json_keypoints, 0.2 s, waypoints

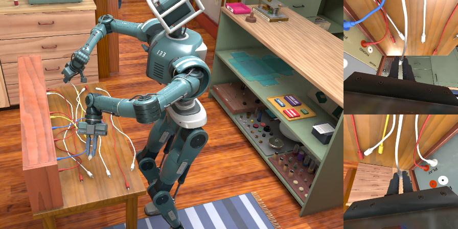R 494 -330 973, 35 -46 -82, 80 60 0, 11. L 478 280 985, 22 53 -82, -92 39 1, 11. Base. Camera 618 1392 1979, -32 -75 -58, -94 35 7
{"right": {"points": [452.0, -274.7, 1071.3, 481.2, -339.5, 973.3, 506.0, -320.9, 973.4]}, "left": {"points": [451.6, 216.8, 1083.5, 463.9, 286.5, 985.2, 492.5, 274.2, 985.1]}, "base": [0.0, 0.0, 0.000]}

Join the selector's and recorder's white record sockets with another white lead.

{"right": {"points": [451.3, -280.2, 1090.6, 496.1, -334.0, 992.7, 509.6, -319.1, 992.7]}, "left": {"points": [452.3, 189.2, 1105.6, 477.3, 254.2, 1007.4, 494.6, 244.2, 1007.2]}, "base": [0.2, 0.0, 0.000]}
